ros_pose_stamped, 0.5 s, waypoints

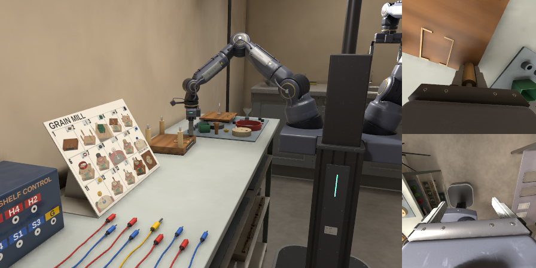R 403 -190 398, 0 0 -100, 0 -100 0, 110. L -30 661 57, 0 0 -100, 93 37 0, 23. Base. Camera -1473 77 474, 90 33 -27, 35 -94 0
right_pose: {position: {x: 0.4029, y: -0.1904, z: 0.3985}, orientation: {x: -1.000, y: 0.001, z: 0.001, w: 0.000}}
right_gripper: {position: 0.1100}
left_pose: {position: {x: -0.0302, y: 0.6611, z: 0.0566}, orientation: {x: -0.560, y: -0.828, z: -0.001, w: 0.002}}
left_gripper: {position: 0.0230}
base: {forward: 0.0000, left: 0.0000, turn_left: 0.000}

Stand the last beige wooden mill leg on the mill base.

right_pose: {position: {x: 0.4027, y: -0.1887, z: 0.3994}, orientation: {x: -1.000, y: 0.001, z: 0.001, w: 0.000}}
left_pose: {position: {x: -0.0301, y: 0.6607, z: 0.0557}, orientation: {x: -0.559, y: -0.829, z: -0.001, w: 0.002}}
left_gripper: {position: 0.0360}
base: {forward: -0.0002, left: 0.0000, turn_left: 0.000}
